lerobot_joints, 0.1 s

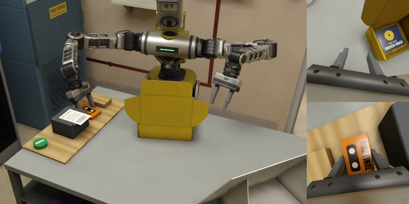R joints 106 59 -109 82 -62 71 -52, 518 -299 26, 13 38 -91, 94 -34 0, 69. L joints 127 69 -111 105 -79 66 8, 500 296 144, 50 -25 -83, -45 -89 0, 52. Torso joints 279. Camera 1773 284 933, -83 -18 -54, -22 98 1
{"right_j1.pos": 106.2, "right_j2.pos": 58.6, "right_j3.pos": -109.3, "right_j4.pos": 82.1, "right_j5.pos": -62.2, "right_j6.pos": 70.7, "right_j7.pos": -52.1, "right_grip.pos": 63, "left_j1.pos": 127.2, "left_j2.pos": 69.1, "left_j3.pos": -111.4, "left_j4.pos": 105.0, "left_j5.pos": -79.0, "left_j6.pos": 66.1, "left_j7.pos": 8.4, "left_grip.pos": 47, "t1.pos": 279.4}

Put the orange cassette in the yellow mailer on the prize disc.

{"right_j1.pos": 109.9, "right_j2.pos": 57.4, "right_j3.pos": -111.9, "right_j4.pos": 84.5, "right_j5.pos": -61.9, "right_j6.pos": 69.2, "right_j7.pos": -45.9, "right_grip.pos": 59, "left_j1.pos": 127.1, "left_j2.pos": 69.2, "left_j3.pos": -111.4, "left_j4.pos": 105.0, "left_j5.pos": -79.0, "left_j6.pos": 66.1, "left_j7.pos": 8.3, "left_grip.pos": 47, "t1.pos": 279.5}
